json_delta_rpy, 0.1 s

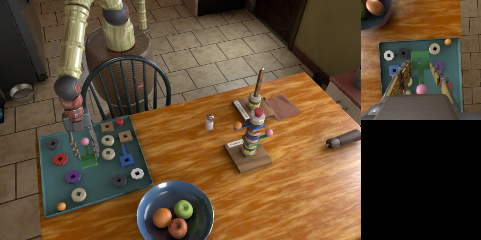R 599 -495 165, 26 -9 -96, -33 -94 0, 55. Base. Camera 1381 -678 1130, -53 43 -73, 63 78 1

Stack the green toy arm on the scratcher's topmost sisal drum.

{"arm": {"position": {"x": 3.3, "y": 23.2, "z": 5.4}, "grip": 0.35}}
